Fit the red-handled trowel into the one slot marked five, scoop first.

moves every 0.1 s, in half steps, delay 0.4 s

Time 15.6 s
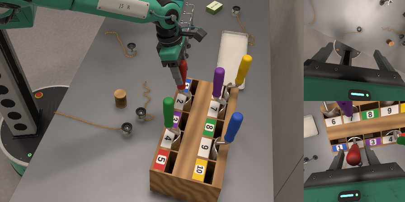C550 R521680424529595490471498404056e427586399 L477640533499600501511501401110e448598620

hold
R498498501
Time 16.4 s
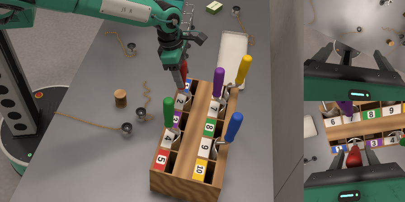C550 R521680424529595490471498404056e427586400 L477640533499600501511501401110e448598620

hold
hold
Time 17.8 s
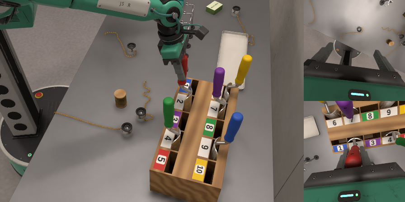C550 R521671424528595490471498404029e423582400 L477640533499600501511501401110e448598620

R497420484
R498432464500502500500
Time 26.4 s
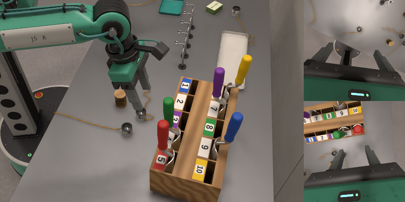C550 R489647380526596493472500404056e382600375 L477640533499600501511501401110e448598620

hold
hold
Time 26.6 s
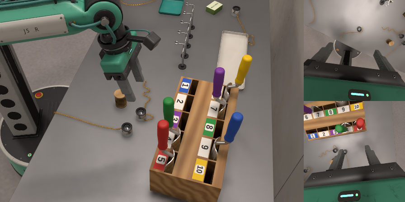C550 R487646383525596493472500404056e381600375 L477640533499600501511501401110e448598620

hold
hold
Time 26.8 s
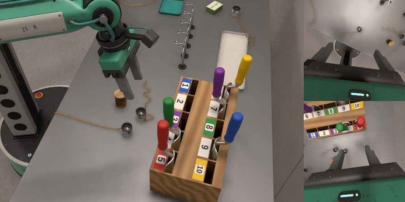C550 R487646383525597493472500404056e381600375 L477640533499600501511501401110e448598620

R497498503
hold
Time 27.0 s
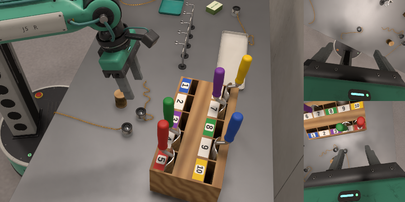C550 R487646383525597493472500404056e381599375 L477640533499600501511501401110e448598620

hold
hold
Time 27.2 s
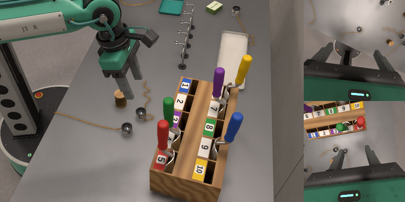C550 R487646383525597493472500404056e381599375 L477640533499600501511501401110e448598620

hold
hold
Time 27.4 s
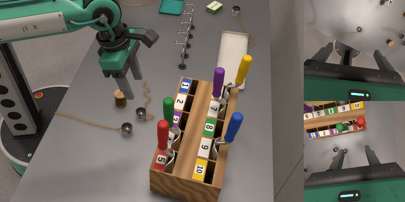C550 R487646383525597493472500404056e381599375 L477640533499600501511501401110e448598620

hold
hold
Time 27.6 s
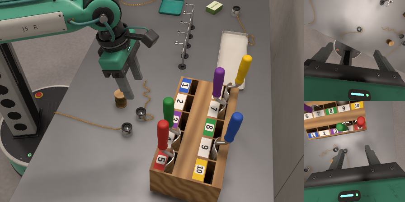C550 R487646383525597493472500404056e381599375 L477640533499600501511501401110e448598620

hold
hold
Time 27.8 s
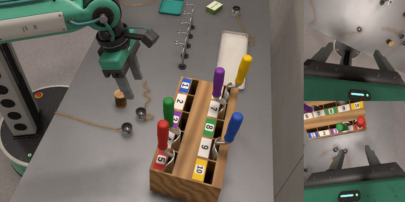C550 R487646383525597493472500404056e381599375 L477640533499600501511501401110e448598620

hold
hold
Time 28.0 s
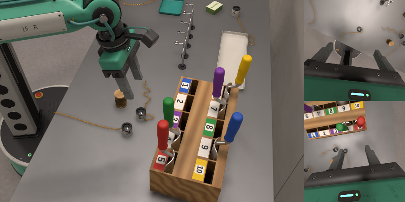C550 R487646383525597493472500404056e381599375 L477640533499600501511501401110e448598620

hold
hold
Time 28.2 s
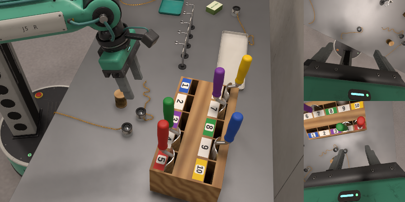C550 R487646383525597493472500404056e381599375 L477640533499600501511501401110e448598620

hold
hold
